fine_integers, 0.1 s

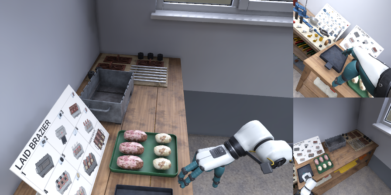R 459 -250 943, 20 20 -96, 81 52 28, 96, tips 15 -12 123, 23 106 124, 6 106 125, -10 40 66, -21 39 60. Base. Camera 456 224 1561, 31 -77 -57, -92 -39 3
45898,-25036,94299,14407,26668,4190,9600,1505,-1229,12299,2324,10553,12429,612,10630,12534,-1007,4027,6647,-2135,3921,6003,0,0,0

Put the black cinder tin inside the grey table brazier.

46354,-24865,94552,14653,26563,4064,9046,1505,-328,12399,2324,9353,12529,612,9730,12534,-1011,4044,6638,-2099,3895,6055,7,-14,0
